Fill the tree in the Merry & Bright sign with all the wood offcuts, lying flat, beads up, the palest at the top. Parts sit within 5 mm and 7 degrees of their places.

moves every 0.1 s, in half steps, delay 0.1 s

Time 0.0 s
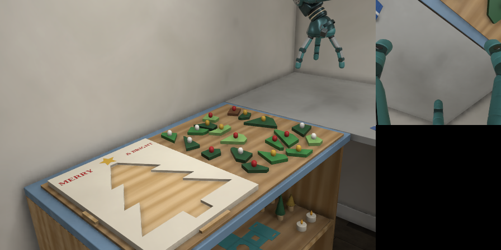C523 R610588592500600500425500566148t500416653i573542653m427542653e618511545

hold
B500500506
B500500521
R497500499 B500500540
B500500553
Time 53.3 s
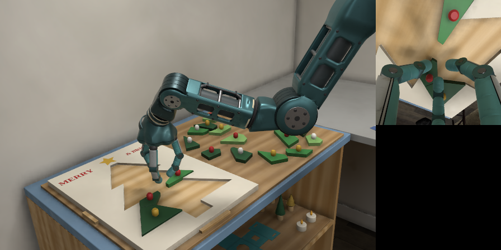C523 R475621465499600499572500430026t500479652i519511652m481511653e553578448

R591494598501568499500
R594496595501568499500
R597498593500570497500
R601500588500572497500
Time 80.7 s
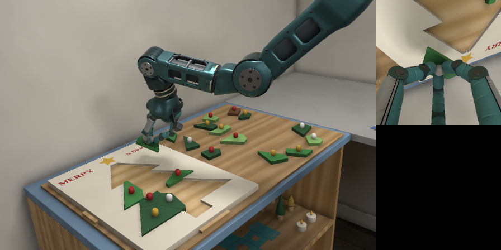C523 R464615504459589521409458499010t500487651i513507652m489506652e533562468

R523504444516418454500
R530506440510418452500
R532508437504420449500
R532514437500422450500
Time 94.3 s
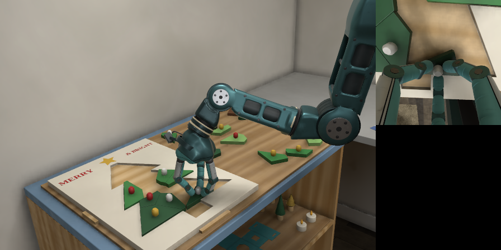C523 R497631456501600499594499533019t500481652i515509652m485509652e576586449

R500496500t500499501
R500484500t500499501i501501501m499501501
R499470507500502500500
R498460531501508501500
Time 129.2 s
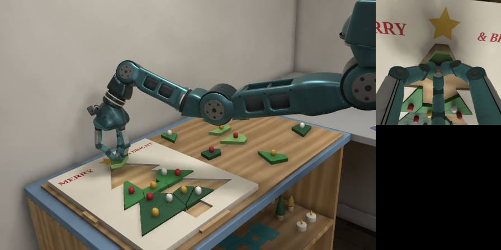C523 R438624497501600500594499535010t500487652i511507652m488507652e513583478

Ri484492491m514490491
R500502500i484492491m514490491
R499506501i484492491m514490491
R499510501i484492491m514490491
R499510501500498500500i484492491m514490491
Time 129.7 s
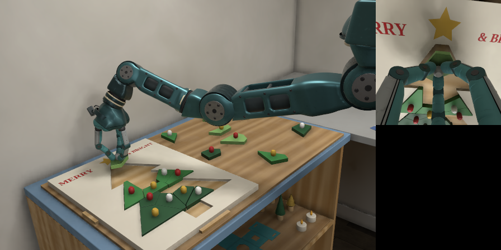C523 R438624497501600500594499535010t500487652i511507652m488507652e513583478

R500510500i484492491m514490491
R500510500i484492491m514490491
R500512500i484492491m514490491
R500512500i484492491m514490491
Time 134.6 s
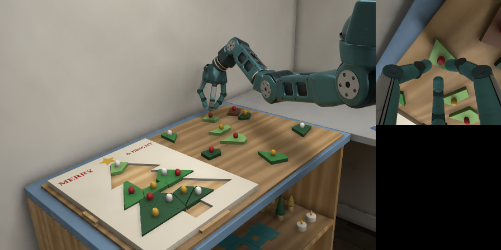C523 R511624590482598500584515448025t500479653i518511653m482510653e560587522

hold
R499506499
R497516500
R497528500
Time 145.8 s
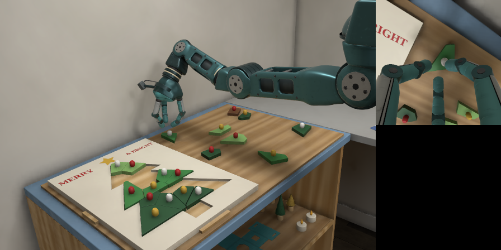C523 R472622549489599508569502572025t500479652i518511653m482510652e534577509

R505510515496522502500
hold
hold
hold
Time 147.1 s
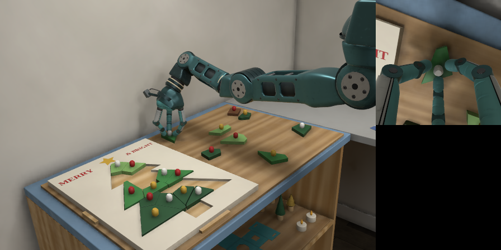C523 R473632553489599506581506558025t500479652i518511653m482510652e536581510

hold
Rt500504500i496497500m504498500
hold
Rt500504500i495497500m504498500
Rt500504500i495497500m504498500
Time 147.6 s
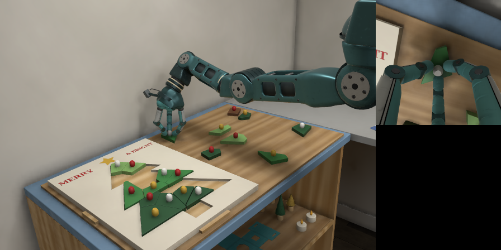C523 R473632553489599506581506558018t500482652i515509653m485509652e536581510

Rt500504500i495497500m504498500
Rt500504500i495497500m504497500
Rt500502499i496497498m504498498
Rt500507496i490494493m510494494
Rt500512494i484491489m516491490
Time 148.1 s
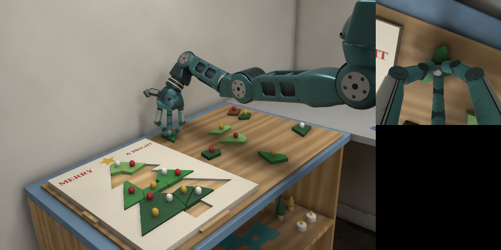C523 R473632553489599506581506558013t500485653i512507654m487508653e536581510

Rt500512493i484491489m516491489
R500492500m515491490
R500478500
R500454497i485491491m515491491
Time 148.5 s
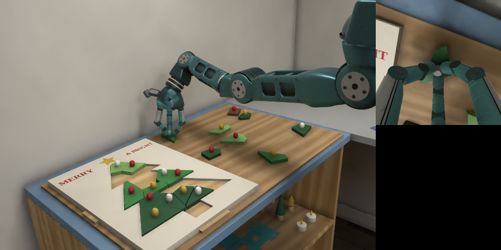C523 R473631553489599506581506558010t500486652i511506652m488507652e536581510

R498430490500496500500
R494412472500490500500
R489404445500480500500
R488436428500474500500
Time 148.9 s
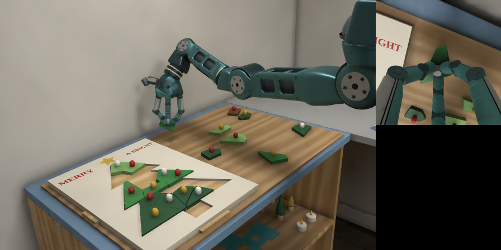C523 R473621552489599506580506559010t500486651i511506652m488507652e535578510

R488496428499474499500
R490536444499480499500
R495540468499488499500
R498526484500494500500
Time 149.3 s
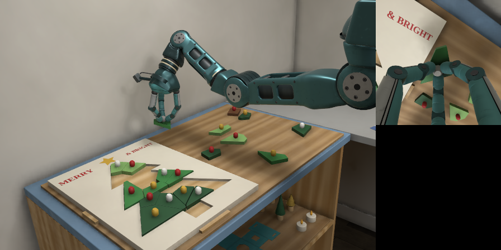C523 R470612538488599504569505572010t500486651i511506652m488507652e532584505

hold
hold
hold
hold
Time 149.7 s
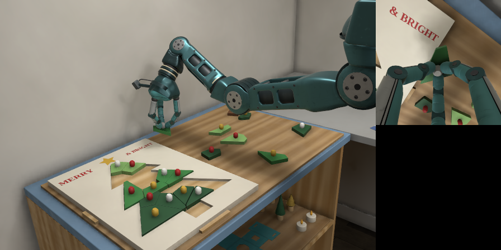C523 R470617535488599503566505575010t500486651i511506652m488507652e532587504

hold
R500502500
Re501492499
hold
Re503486497
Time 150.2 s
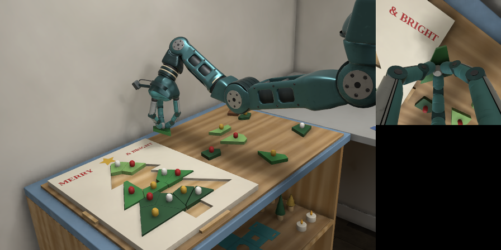C523 R470617535488599503566505575010t500486651i511506652m488507652e532586504

Re504488496
Re504480496
Re504482496
Re504478496
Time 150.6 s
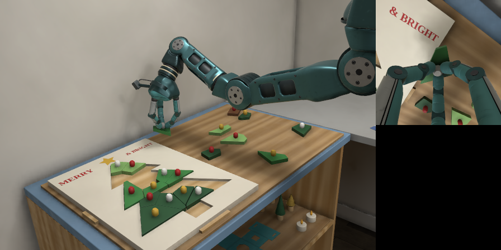C523 R470617535488599503566505575010t500486651i511506652m488507652e532583503

Rm515490491e504476496
Rm515490491e504474496
Rm514490491e504474496
Rm515490491e504474496
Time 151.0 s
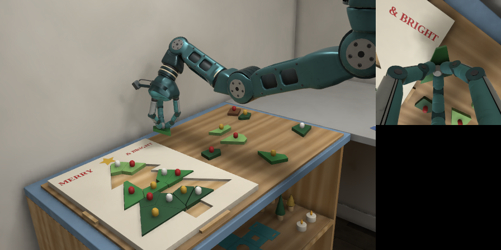C523 R470617535488599503566505575010t500486651i511506652m488507652e534578502

Rt500511495m515490491e503474497
Rm515490491e503476497
Rm515490491e501476499
Ri486491491m514490491e501480499
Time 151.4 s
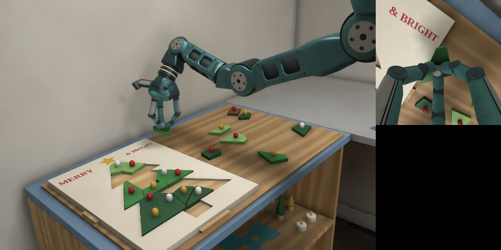C523 R470617535488599503566505575010t500486652i511506652m488507652e534573501

R500498500i486491491m514490491
Ri486491491m514490491e500488500
Ri486491491m514490491
Ri486491491m514490491
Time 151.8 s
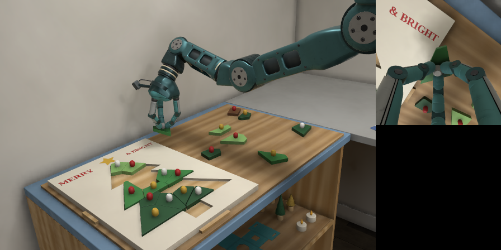C523 R470617535488599503566505575011t500486652i511506652m488507652e535570500

Ri486491491m514489491
Ri486491491m514489491
Ri486490491m514489491
Rt500512494i486490491m514489491
R500498497500496500500i486490491m514489491
R498496493503488500500i486490491m514489491
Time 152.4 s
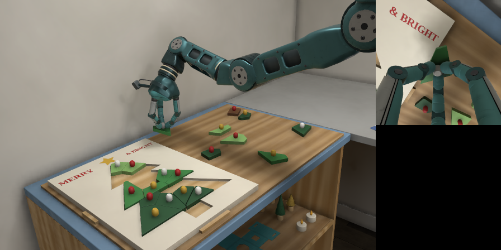C523 R470617535488599503566505575010t500486652i511506652m488507652e535569500

R497494483507474501500i486490491m514489491
R494492472511456503500i486490491m514489491
R486490462517440505500i486490491m514489491
R472486460524426509500i486490491m514489491
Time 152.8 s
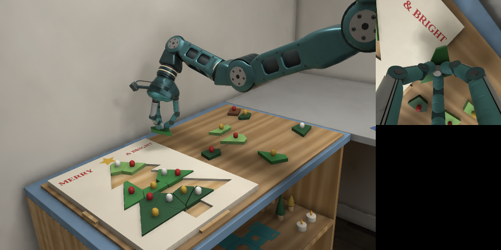C523 R469616531486599506547501588010t500486652i511506652m488507652e534569499

R455486463533420515500i486490491m514489491
R439484472543420522500i486490491m514489491
R429484476550420523500i486490491m514489491
R430486478554420516500i486490491m514489491
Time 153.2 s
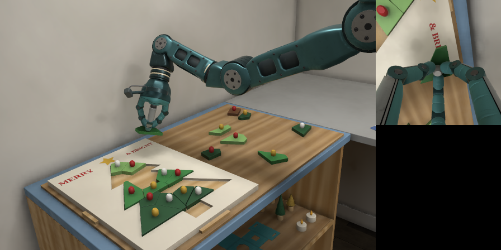C523 R458613524467592519494478597010t500486652i511506652m488507652e529569493

R439486477557420510500i486490491m514489491
R449488476555420503500i486490491m514489491
R460490473555420494500i486490491m514489491
R468492467555420486500i486490491m514489491
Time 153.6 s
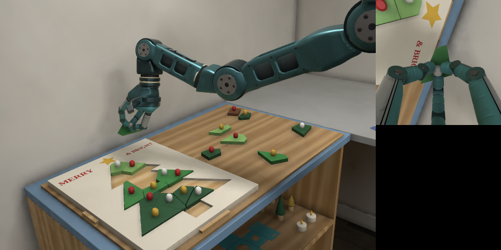C523 R445610520447580528447443564010t500486652i511506652m488507652e523569485

R478496462553420479500i486490491m514489490
R488500458550420473500i486490491m514489490
R496502452546420466500i486490491m514489491
R506506448541422459500i486490491m514489491
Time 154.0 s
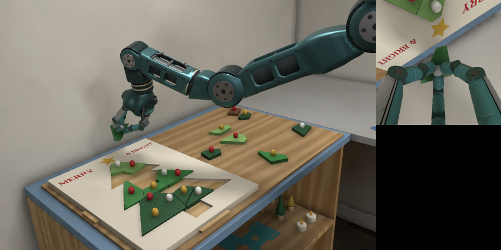C523 R441609512444579525419442501010t500486652i511506652m488507652e519570475

R516510440536422454500i486490491m514489491
R522514433529422450500i486490491m514489491
R529516426521422446500i486490491m514488491
R536520419514422444500i486490491m514488491
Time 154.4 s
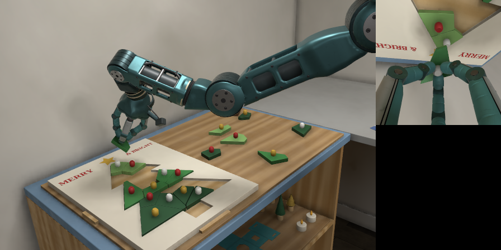C523 R445612499460590517421476443010t500486652i511506652m488507652e517572465

R545524413506422442500i486490491m514488491
R550526410499422441500i486490491m514488491
R546526417494428445500i486490491m514488490
R534526433492436456500i486490491m514488490
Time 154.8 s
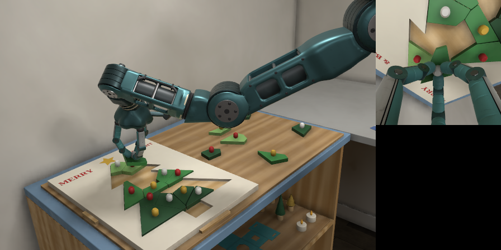C523 R455617480493600507461504408010t500486652i511506652m488507652e516575455

R520526456494452469500i486490491m514488490
R511526480497470483500i486490491m513488491
R507522496498486493500i487490491m513488491
R503512500i487490491m513488491
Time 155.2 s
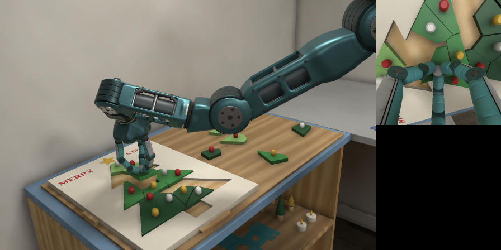C523 R460622472511599504491505401010t500486652i511506652m488507652e517576449

Ri487490491m513488491
Ri487490491m513488491
R500500500i487490491m513488491
R500502500i487490491m513488491
R501506501500498503500i487490491m513488491
R501510501499498504500i487490492m513488491
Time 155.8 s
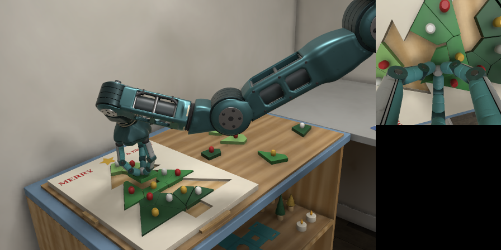C523 R460623472511599504491505400010t500486652i511506652m488507652e517577449

R503512500499498504500i487490492m513488491
R500512500i487490492m513488491
R500512500499500501500i487490491m513488491
R500512500i487490491m513488491
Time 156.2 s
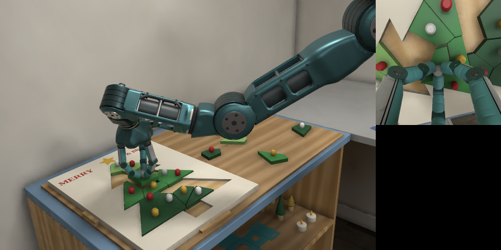C523 R460626472509600504493504400010t500486652i511506652m488507652e519579450

R500512500i487490491m513488491
R500512500i487490492m513488491
R501510499500498500500i487490492m513488491
R503510497500496500500i487490492m513488491
